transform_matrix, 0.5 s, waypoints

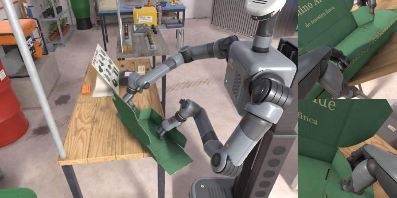R 636 -180 862, -21 10 -97, 92 34 -17, 32, tips 17 23 123, 26 72 125, 6 70 124, -15 71 121. L 408 -63 823, 2 -20 -98, -96 -29 4, 57, tips 17 -10 124, 27 -83 124, 6 -84 124, -16 -83 120. Base. Camera 451 849 1655, 5 -83 -55, -100 -4 -3
right matrix: -0.317 0.924 -0.214 0.636 0.934 0.343 0.096 -0.180 0.162 -0.170 -0.972 0.862; gripper: 0.032; thumb: 0.017 0.023 0.123; index: 0.026 0.072 0.125; middle: 0.006 0.070 0.124; ring: -0.015 0.071 0.121
left matrix: 0.292 -0.956 0.018 0.408 -0.936 -0.289 -0.201 -0.063 0.197 0.042 -0.979 0.823; gripper: 0.057; thumb: 0.017 -0.010 0.124; index: 0.027 -0.083 0.124; middle: 0.006 -0.084 0.124; ring: -0.016 -0.083 0.120
base: 0.000 0.000 0.000

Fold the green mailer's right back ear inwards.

right matrix: -0.369 0.916 -0.159 0.594 0.914 0.389 0.114 -0.128 0.167 -0.103 -0.981 0.856; gripper: 0.030; index: 0.026 0.070 0.124; middle: 0.006 0.070 0.125
left matrix: 0.294 -0.956 -0.010 0.408 -0.932 -0.285 -0.224 -0.062 0.211 0.075 -0.975 0.812; thumb: 0.017 -0.010 0.123; middle: 0.006 -0.083 0.124; ring: -0.017 -0.092 0.122
